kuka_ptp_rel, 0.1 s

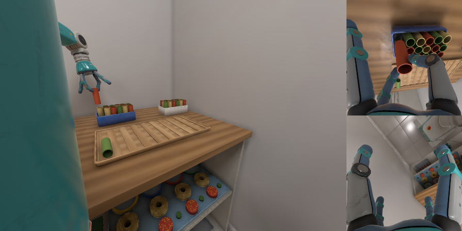R joints 147 53 -123 89 143 -82 -47, 450 -178 347, 0 0 -100, 0 100 0, 126, tips 0 -73 123, 72 0 123, 0 72 123, -72 0 123. L joints 88 121 -110 58 -49 85 -12, 210 775 174, 16 -18 -97, 76 65 0, 24, tips 0 19 123, 91 0 113, 0 -19 123, -92 0 112. Torso joints 335. Base. Head 50 17. Camera 137 72 219, 61 74 -30, 77 -64 0

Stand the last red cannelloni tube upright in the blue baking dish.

L: PTP_REL {A1 -0.49, A2 -0.26, A3 -1.23, A4 0.95, A5 0.50, A6 -1.82, A7 0.05}
L: GRIP(7.6)
L: SET_index({index_x -2.5, index_y 0.0, index_z 1.8})
L: SET_middle({middle_x 0.0, middle_y 1.0, middle_z -1.0})
L: SET_ring({ring_x 2.0, ring_y 0.0, ring_z 1.0})
